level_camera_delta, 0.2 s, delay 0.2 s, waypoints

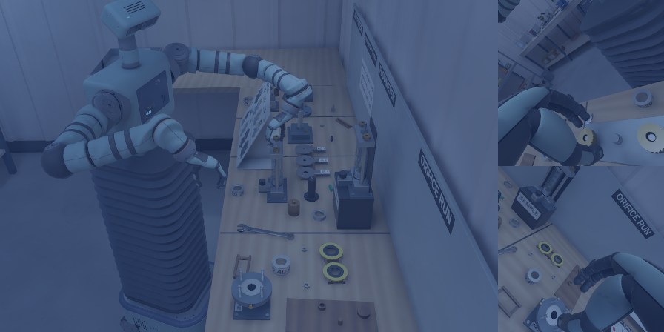R -142 766 1043, 0 100 0, 100 0 -5, 40, tips 12 13 104, 20 65 105, 5 66 105. L 63 899 1479, 0 100 0, 82 0 57, 34, tips 13 -16 104, 20 -62 105, 6 -63 105. Base. Camera 1148, -2 56 83, 100 4 0

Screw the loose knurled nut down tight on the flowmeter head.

R500500500500500500501t500498500i501500500m500500500 L501500523499467500501t499501500i500500500m500500500 B500500500
